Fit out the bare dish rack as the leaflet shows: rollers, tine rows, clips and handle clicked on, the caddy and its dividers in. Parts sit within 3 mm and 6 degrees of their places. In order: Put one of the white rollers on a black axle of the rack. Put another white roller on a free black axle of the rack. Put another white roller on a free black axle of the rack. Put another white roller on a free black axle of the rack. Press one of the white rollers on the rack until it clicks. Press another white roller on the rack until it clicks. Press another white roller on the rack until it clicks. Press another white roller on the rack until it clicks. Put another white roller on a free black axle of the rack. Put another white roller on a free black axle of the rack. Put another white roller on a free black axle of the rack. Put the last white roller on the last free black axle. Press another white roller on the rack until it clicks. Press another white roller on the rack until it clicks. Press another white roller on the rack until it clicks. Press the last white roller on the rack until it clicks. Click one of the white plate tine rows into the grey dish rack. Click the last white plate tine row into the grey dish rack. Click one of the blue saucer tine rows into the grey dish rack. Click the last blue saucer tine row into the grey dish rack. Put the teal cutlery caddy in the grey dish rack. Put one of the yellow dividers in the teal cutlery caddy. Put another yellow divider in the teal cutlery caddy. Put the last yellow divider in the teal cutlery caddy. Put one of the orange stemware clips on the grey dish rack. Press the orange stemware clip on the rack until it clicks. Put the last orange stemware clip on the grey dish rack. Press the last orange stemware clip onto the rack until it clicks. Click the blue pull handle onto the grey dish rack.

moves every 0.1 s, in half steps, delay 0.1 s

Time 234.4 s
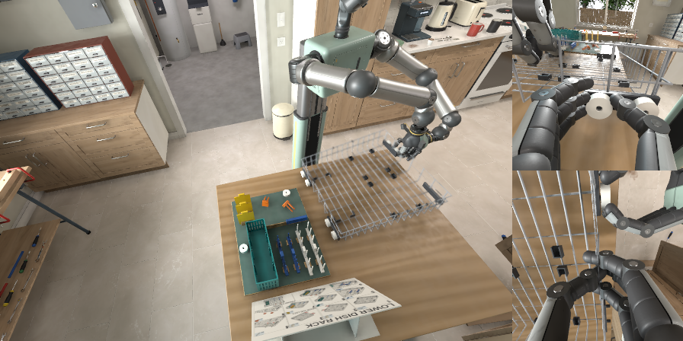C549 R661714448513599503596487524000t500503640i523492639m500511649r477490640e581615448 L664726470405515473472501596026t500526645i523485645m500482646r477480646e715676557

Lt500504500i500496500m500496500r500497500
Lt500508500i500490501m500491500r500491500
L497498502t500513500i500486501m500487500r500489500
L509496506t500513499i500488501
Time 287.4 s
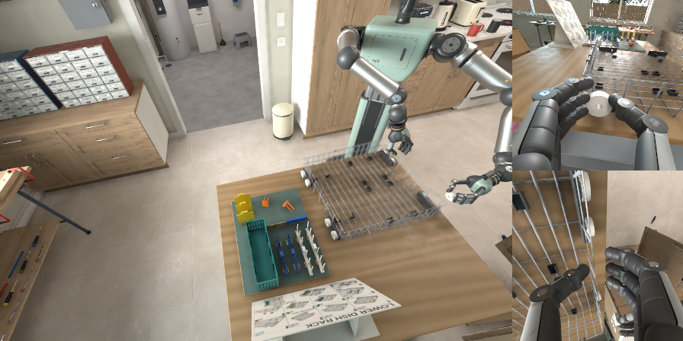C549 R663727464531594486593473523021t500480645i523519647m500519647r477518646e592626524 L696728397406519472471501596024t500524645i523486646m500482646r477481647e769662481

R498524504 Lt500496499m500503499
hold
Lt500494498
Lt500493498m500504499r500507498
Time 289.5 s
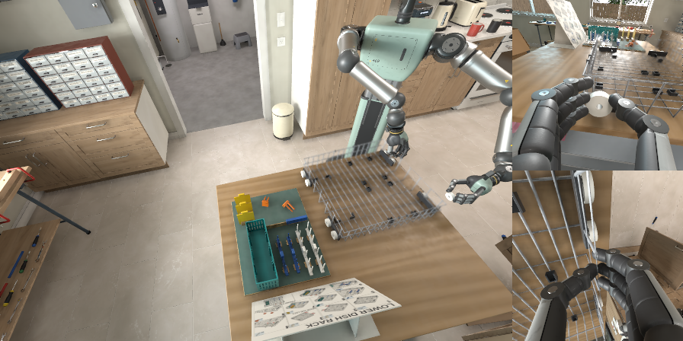C549 R663731465531594486593472523000t500492644i523502646m500506647r477505647e592628524 L696728397406519472471501596024t500524645i523485646m500482646r477481646e769662481

R492476502500502494500 Lm500505499
R490462500502500492500t500507497i500498499m500493498r500494497
R488452499502500490500t500522487i500490495m500487494r500484492
R484438499502500490500t500535475i500483490m500480489r500477487 Lt500493498m500504498
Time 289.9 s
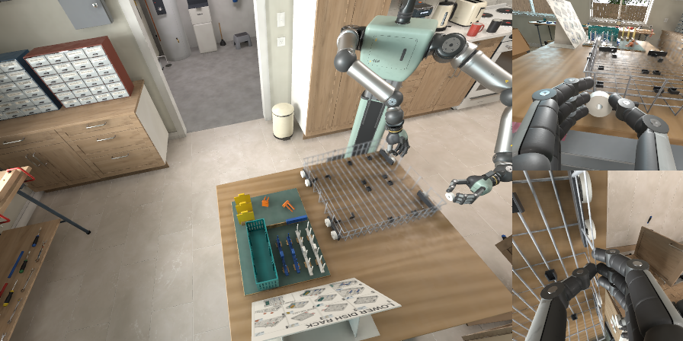C549 R661725465536592487592467522000t500492645i523500645m500504647r477506648e587626525 L696728397406519472471501596024t500524645i523486646m500482646r477481646e769662481

R482436499501500488500t500536472i500483490m500480488r500476486 Lt500494498
R484440499501500488500t500531476i500489494m500482490r500478488e475478513 Li500499500
R488456501502500492500t500527479i500498500m500472485r500485492e484484509 L494496502m500504499
Rt500524482i500502503r500490495e498492502 L484496497500502500500t500492498i500500499e490514498
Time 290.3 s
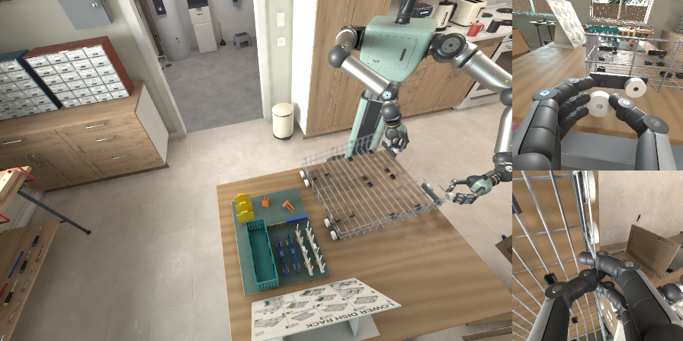C549 R658715464543590488589460522000t500503639i523486637m500510649r477493641e581622528 L696728397406519472471501596024t500524645i523486646m500482646r477481646e769662481

Ri500498499r500490495 L480498495t500491498m500505499e488516499
R500494504i500496497 Li500501500r500508498
Rt500524481m500470485r500492495 Li500501500
Rt500525480i500496499m500467484r500490494 L498496504
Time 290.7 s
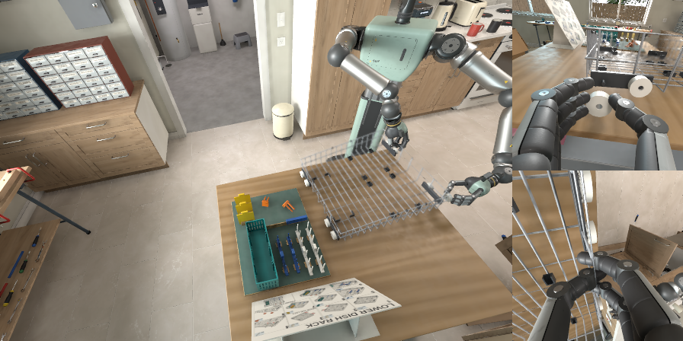C549 R658714464543589489589460522000t500503640i523484636m500512649r477490641e581622528 L693729396406519473472501596024t500524645i523486645m500482646r477481647e768664481

Rt500527480i500498500 Lt500493498i500499500r500507498
Rt500527479 Lt500494498m500504498r500506498
Lt500495499
Li500499501m500503499r500505498
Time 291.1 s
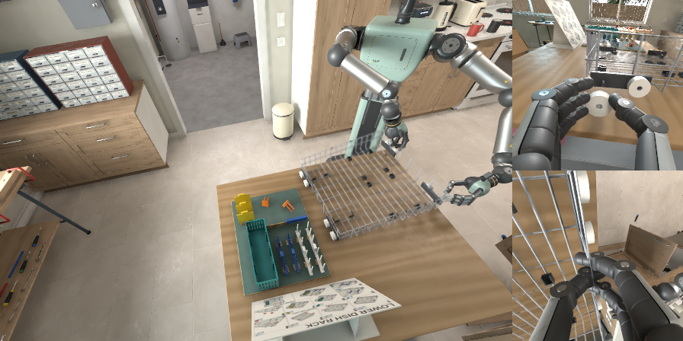C549 R658714464543589489589460522000t500504641i523482636m500513650r477489641e581622528 L693729396406519473472501596024t500524645i523486645m500482646r477481647e768664481

Lt500494498m500504499r500507498
Lt500493498
Li500501500
Rt500526478m500465482 Lt500494498r500506498
hold
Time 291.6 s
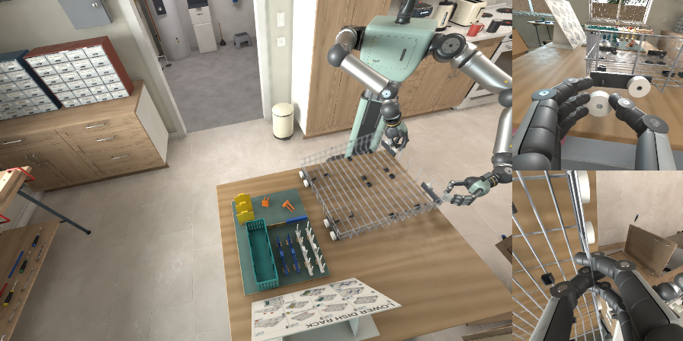C549 R658714464543589489589460522000t500504641i523482636m500513651r477490641e581622528 L693728396406519473472501596024t500524645i523485646m500482646r477481647e768664481

L496496504t500495499i500499500m500503499
R498492504498502500500 L484490505
L470486503500500502500
L466486502t500494498e494512500
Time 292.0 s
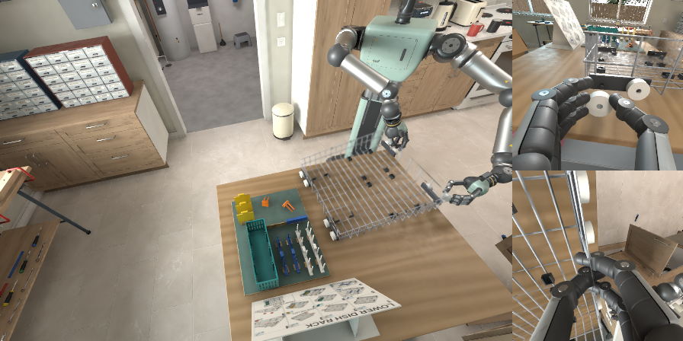C549 R658714464543589488589460522000t500504642i523482636m500513651r477490641e581622529 L690727396406518473472500596025t500525645i523485646m500482646r477481646e768663480

R498494504 L468490499498500502500
L476496501t500493498i500501499
L478498499m500504499
L480500499t500492498r500507498
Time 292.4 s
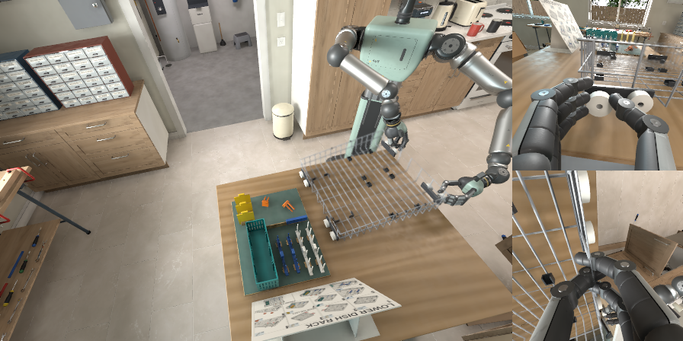C549 R658714464544589488589460522000t500505642i523482636m500513651r477490641e581622529 L684727395405517473472501596024t500524645i523485645m500482646r477481646e767665481

L480500501i500501500m500505499e488516499
L488498503t500491498
L496496504
Lt500493498r500507498
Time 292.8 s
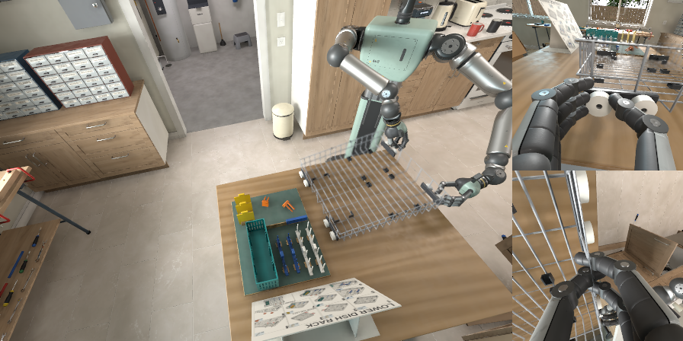C549 R658714464544589488589459522000t500504642i523482636m500513651r477489641e581622529 L682727395405517472472501596024t500524645i523486645m500482646r477481647e766667481

Lt500494498i500499500m500504498r500506498
Lt500496499m500503499r500505499
Lt500498500m500501500r500502500
L498494504t500501500i500501500m500500501r500499500
Rt500526477 L498496504i500499500m500499500
Lt500501500
